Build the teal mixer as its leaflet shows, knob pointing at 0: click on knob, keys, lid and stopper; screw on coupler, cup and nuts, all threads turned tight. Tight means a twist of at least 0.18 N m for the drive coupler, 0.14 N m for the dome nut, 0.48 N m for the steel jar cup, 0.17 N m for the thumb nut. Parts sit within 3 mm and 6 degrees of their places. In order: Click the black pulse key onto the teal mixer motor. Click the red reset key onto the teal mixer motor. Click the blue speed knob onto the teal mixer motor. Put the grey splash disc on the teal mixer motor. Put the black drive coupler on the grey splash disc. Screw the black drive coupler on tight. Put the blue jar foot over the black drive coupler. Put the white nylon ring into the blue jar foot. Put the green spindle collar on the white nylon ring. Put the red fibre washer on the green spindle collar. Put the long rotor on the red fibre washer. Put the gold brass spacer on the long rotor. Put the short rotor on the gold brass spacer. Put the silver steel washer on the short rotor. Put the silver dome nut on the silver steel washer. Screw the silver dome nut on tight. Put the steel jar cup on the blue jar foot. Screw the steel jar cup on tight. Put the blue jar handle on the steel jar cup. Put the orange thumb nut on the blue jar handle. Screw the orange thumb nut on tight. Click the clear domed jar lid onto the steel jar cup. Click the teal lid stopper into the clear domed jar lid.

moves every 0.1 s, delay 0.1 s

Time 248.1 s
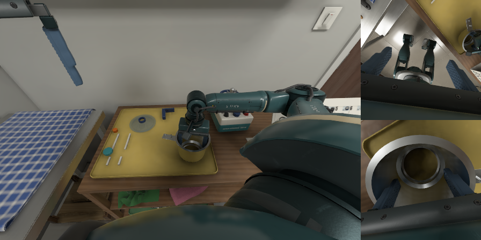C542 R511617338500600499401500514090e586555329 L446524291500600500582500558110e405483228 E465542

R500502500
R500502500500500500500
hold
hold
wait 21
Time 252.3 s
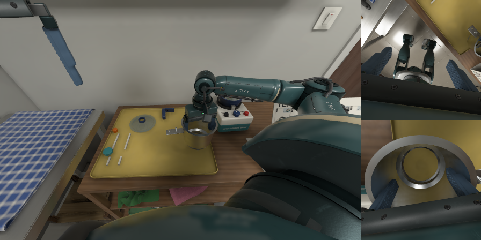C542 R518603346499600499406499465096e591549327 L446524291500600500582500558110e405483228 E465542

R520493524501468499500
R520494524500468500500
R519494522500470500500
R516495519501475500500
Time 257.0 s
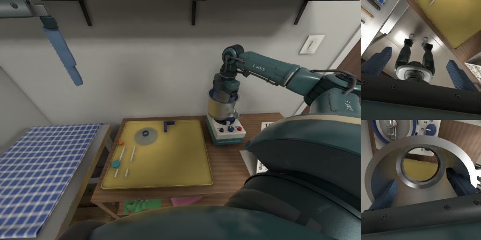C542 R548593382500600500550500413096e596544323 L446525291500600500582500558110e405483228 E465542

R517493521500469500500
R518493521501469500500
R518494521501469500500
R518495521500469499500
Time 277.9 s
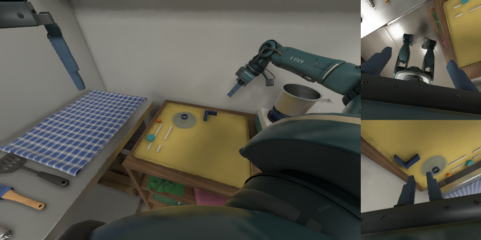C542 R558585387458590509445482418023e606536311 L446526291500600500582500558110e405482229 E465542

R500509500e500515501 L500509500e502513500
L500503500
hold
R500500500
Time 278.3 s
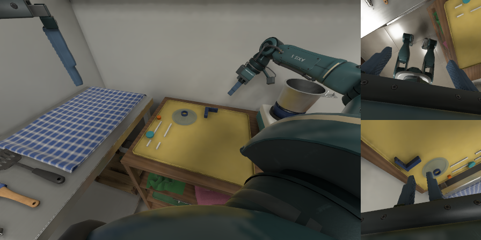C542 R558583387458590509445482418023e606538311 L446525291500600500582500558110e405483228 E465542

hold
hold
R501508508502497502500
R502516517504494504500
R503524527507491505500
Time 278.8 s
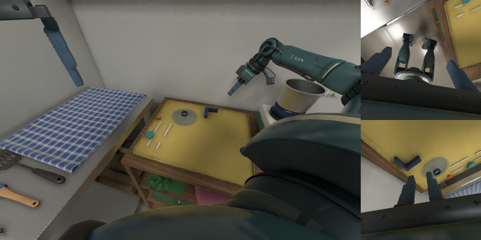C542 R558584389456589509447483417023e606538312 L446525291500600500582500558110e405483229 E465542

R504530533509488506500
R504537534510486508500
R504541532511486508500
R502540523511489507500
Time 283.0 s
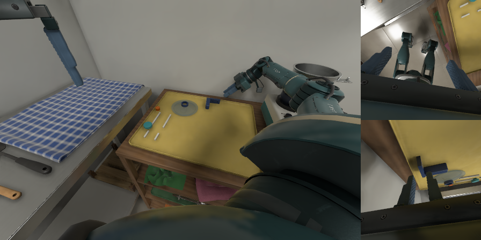C542 R559598409437577513479500402023e591551326 L446525291500600500582500558110e406483228 E465542

R500500500
hold
hold
hold
R494507502
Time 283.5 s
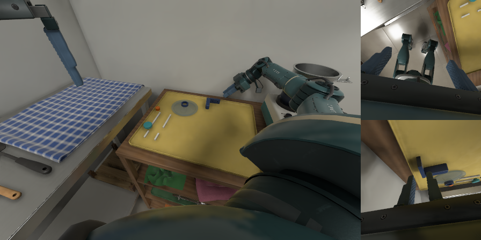C542 R559598409437577514479500402023e591551326 L446525291500600500582500558110e405483228 E465542

R487515504500499501500
R483521504
R481523504500500500500
R483520504
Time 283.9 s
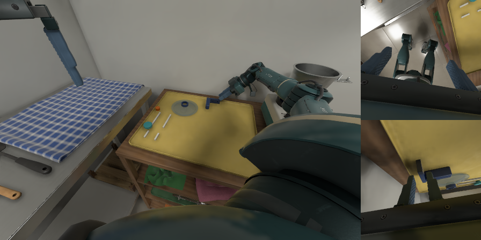C542 R554605411436576513480500402023e588553328 L446525291500600500582500558110e405483228 E465542

R488515503
R494509501
hold
hold
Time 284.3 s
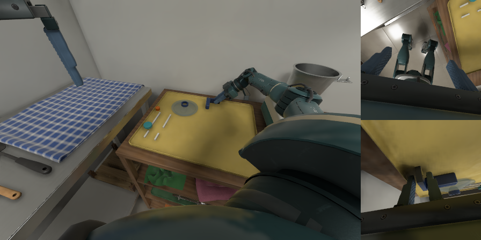C542 R549611411437576513480500402023e584557330 L446525291500600500582500558110e405483228 E465542

R500499500500500500477
hold
hold
hold
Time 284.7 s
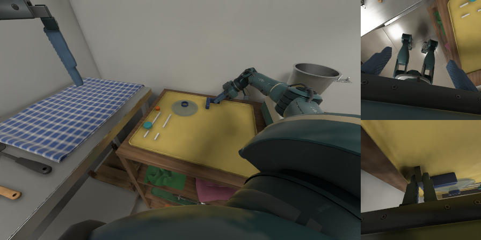C542 R549610411437576513480500402009e585557330 L446525291500600500582500558110e405483228 E465542

hold
hold
R500490500
R499480499499501500500
R496474493493503498500
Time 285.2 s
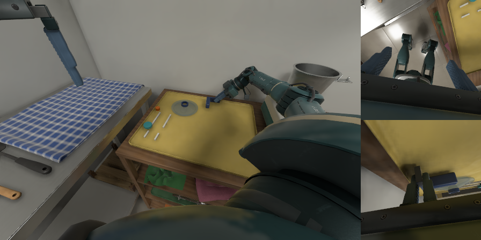C542 R549607411437576513479500402009e585556330 L446525291500600500582500558110e405483228 E465542

R491473485486506496500
R483479473479509493500
R477485463475512491500
R473491459474513490500
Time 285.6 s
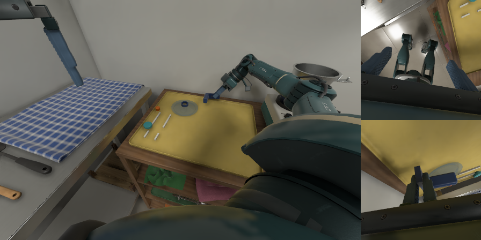C542 R542597400446584498465475410009e589550328 L446525291500600500582500558110e405483228 E465542

R472494457475513489500
R471496456475514488500
R471496456475515486500
R471496456476514485500
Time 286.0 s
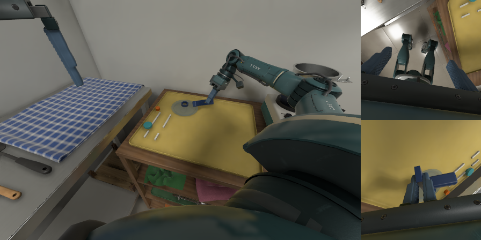C542 R531595383458588478444456430009e589549328 L446525291500600500582500558110e405483228 E465542

R471496456477514485500
R471495457478514484500
R471495457478514482500e482502511
R471495457479514480500e481500511
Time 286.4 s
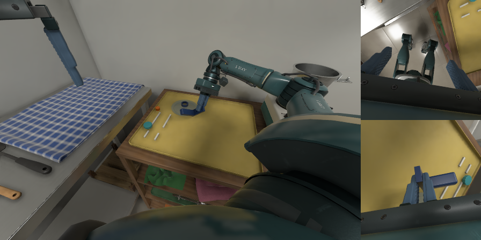C542 R517593362475585453418456464009e582550332 L446525291500600500582500558110e405483228 E465542

R472495457480513480500e479503511
R472495457481513479500
R472498458482513478500
R474503463484511479500
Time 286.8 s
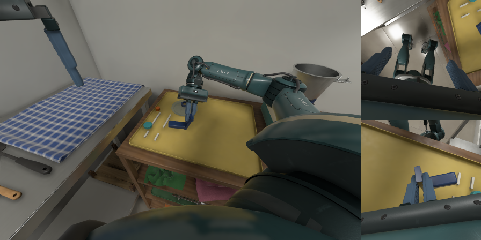C542 R506591345488576436404476489009e575551336 L446525291500600500582500558110e405483228 E465542

R479509469486509482500
R488512481490506488500
R495513493495503494500
R499508499498501497500
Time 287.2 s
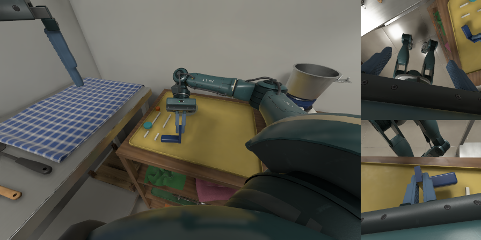C542 R498595333497565424400498502009e566555339 L446525291500600500582500558110e405483228 E465542

R500503500
hold
hold
R500501500
R500503500
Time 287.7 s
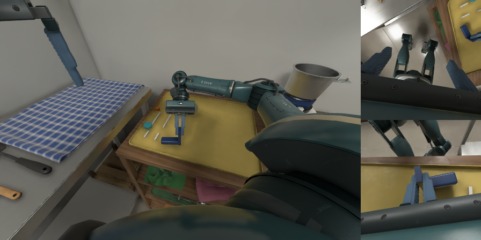C542 R498596333498564423400500503009e565556339 L446525291500600500582500558110e405483228 E465542

R500505500
R500506501
R501506500
R501505500501501500500
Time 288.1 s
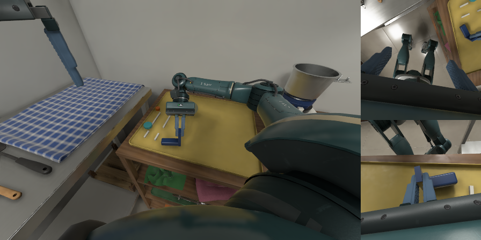C542 R498599333498564423400500503009e565557339 L446525291500600500582500558110e405483228 E465542

R500505500
R500505500
R500506500
R500506500
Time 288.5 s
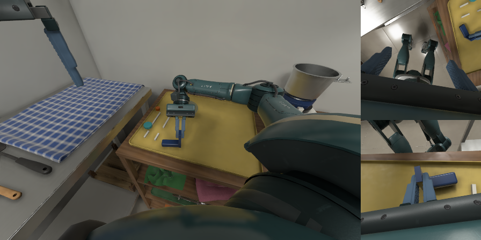C542 R498601333497565424400500504009e566558338 L446525291500600500582500558110e405483228 E465542

R500500500
hold
hold
hold
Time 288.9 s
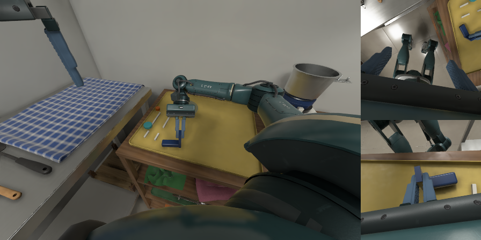C542 R498601333497565424400500504009e566558338 L446525291500600500582500558110e405483228 E465542

hold
hold
R500500500500500500514
hold
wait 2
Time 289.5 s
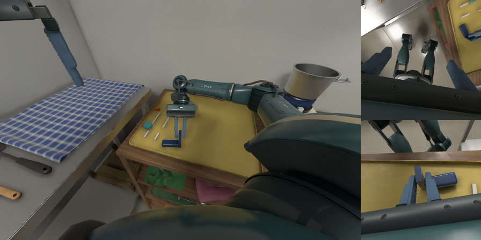C542 R498601333497565424400500504022e566558338 L446525291500600500582500558110e405483228 E465542

R500498500
R500490500
R500480500500500501517
R500471500
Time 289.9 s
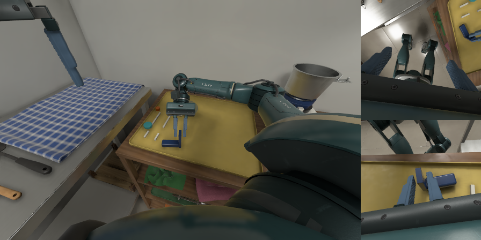C542 R498596333497565424400499504032e566556339 L446525291500600500582500558110e405483228 E465542

R500466500
R500469500
R501476500
R500487500
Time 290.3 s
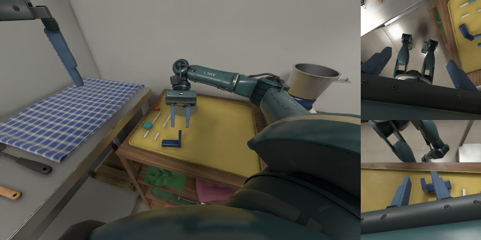C542 R498583333497565424400499504040e567552339 L446525291500600500582500558110e405483228 E465542

R500496500
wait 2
R500499500 L500499500
R500495500e499494500 L500495500e500495500
R500489500e499488500 L500489500e500489500
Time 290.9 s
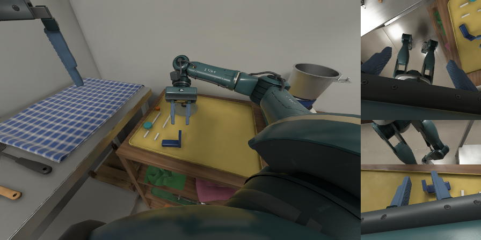C542 R498582333497565424400499504040e566551339 L446525291500600500582500558110e405482228 E465542

R500484500e499483500 L500484500e500483500
R500480500e499480500 L500480500e500480500
R500476500e499478500 L500475500e501478500
R500474499e499477501 L500474500e501478500
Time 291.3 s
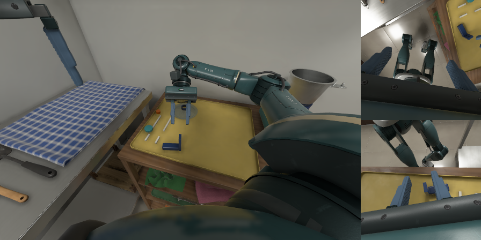C542 R498582333497565424400499504040e566552339 L446525291500600500582500558110e406483228 E465542

R500476499e499478501 L501476500e501479500
R500480500e499480500 L500480500e500480500
R500481501e499480500 L500481500e500480500
R500480500e499480500 L500481500e500480500
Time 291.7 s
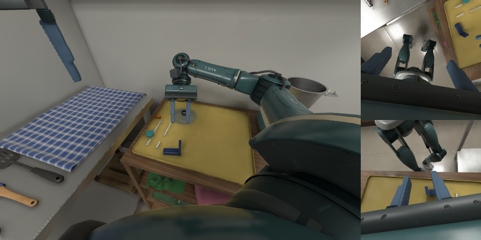C542 R498581333497565424400499504040e566550339 L446523291500600500582500558110e406481228 E465542

R500481500e499480500 L500481500e500480500
R500481500e499480500 L500480500e500480500
R500480500e499480500 L500480500e500480500
R500479500e499480500 L500480500e500480500
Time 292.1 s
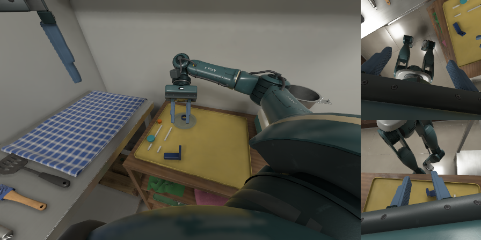C542 R498581333497565424400499504040e566551339 L446523291500600500582500558110e406482228 E465542

R500480500e499480500 L500480500e500480500
R500481500e499480500 L500480500e500480500
R500481500e499480500 L500480500e500480500
R500481500e499480500 L500481500e500480500
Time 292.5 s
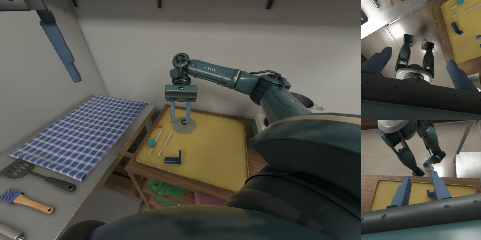C542 R498581333497565424400499504040e566550339 L446523291500600500582500558110e406481228 E465542

R500481500e499480500 L500481500e500480500
R500480500e499480500 L500480500e500480500
R500482500e500480500 L500482500e499481500
R500487500e500482500 L500487500e498482500
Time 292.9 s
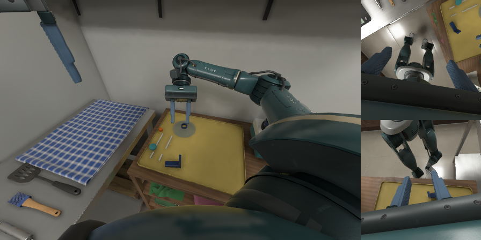C542 R498581333497565424400499504040e566550339 L446523291500600500582500558110e406481228 E465542

R500492500e500489500 L500493500e498488500
hold
hold
hold
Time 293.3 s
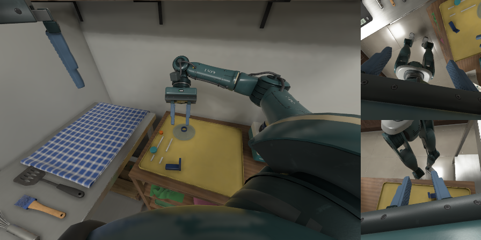C542 R498583333497565424400499504040e566552339 L446526291500600500582500558110e405483229 E465542

hold
hold
B499499498
B493493490
B485485479
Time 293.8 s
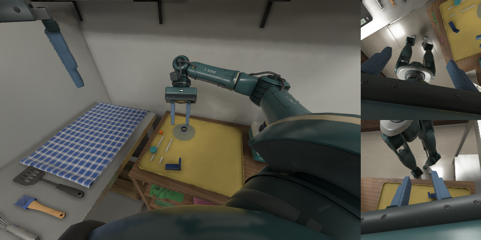C542 R498583333497565424400499504040e567552339 L446525291500600500582500558110e405483228 E465542

R504500500500500500500 B478478469
R504500500 B473474463
B471473461
B473475463
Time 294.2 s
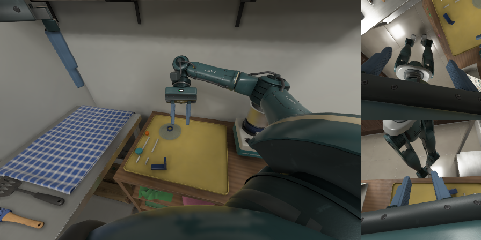C542 R498583333497565424400500503040e566552339 L446525291500600500582500558110e405483228 E465542

B479480470
B487487481
hold
hold
